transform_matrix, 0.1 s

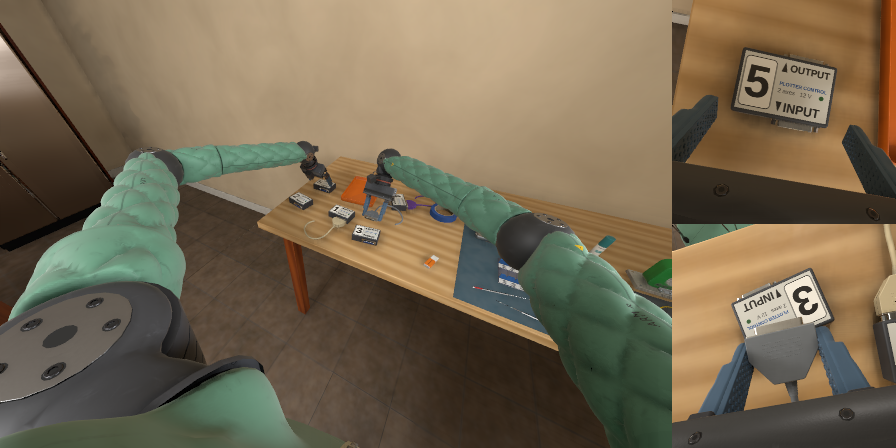R 786 303 82, -50 -1 -86, -2 100 0, 54. L 921 647 65, 50 1 -87, 2 -100 0, 110. Camera 138 55 611, 65 41 -64, 54 -84 0
right matrix: -0.864 -0.023 -0.503 0.786 -0.018 1.000 -0.014 0.303 0.503 -0.002 -0.864 0.082; gripper: 0.054
left matrix: 0.865 0.025 0.501 0.921 0.022 -1.000 0.012 0.647 0.501 0.000 -0.866 0.065; gripper: 0.110

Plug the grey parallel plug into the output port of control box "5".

right matrix: -0.864 -0.025 -0.502 0.786 -0.020 1.000 -0.015 0.303 0.503 -0.003 -0.865 0.082; gripper: 0.044
left matrix: 0.865 0.029 0.500 0.922 0.026 -1.000 0.014 0.647 0.500 0.001 -0.866 0.061
